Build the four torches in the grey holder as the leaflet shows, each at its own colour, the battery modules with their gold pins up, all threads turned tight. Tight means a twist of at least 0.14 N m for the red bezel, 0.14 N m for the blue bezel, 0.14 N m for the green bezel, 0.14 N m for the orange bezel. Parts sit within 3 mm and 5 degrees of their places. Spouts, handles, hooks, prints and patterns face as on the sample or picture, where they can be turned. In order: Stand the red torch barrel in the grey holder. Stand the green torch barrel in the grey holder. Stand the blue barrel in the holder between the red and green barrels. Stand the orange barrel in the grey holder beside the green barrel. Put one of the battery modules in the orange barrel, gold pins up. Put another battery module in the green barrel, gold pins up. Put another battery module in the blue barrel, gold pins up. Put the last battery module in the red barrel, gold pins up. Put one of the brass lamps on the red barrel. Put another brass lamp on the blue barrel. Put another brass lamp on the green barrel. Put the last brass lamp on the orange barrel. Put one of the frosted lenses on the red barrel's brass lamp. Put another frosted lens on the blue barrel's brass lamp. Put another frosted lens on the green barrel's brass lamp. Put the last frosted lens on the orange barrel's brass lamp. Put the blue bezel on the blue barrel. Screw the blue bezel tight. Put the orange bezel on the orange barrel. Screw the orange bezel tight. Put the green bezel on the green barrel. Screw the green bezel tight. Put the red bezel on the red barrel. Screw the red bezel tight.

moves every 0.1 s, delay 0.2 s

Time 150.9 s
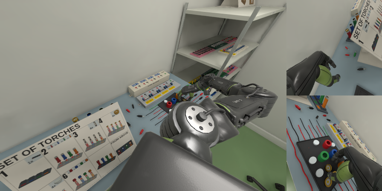C544 R576642386500600500407500536035t515521624i523572625m506572625r490540566l478539560e594567311 L359598258500600500497500400013t515473624i515434625m507456574r490460566l479461560e388548166 E441544

hold
R500509500
R501520501
R500521501
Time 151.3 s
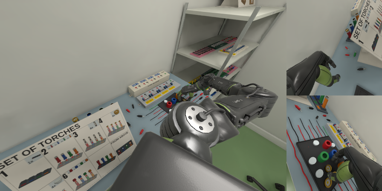C544 R576642386500600500407500536035t515521624i523572625m506572625r490540566l478539560e594567311 L359598258500600500497500400013t515473624i515434625m507456574r490460566l479461560e388548167 E441544

R500516500
R500508500
hold
hold
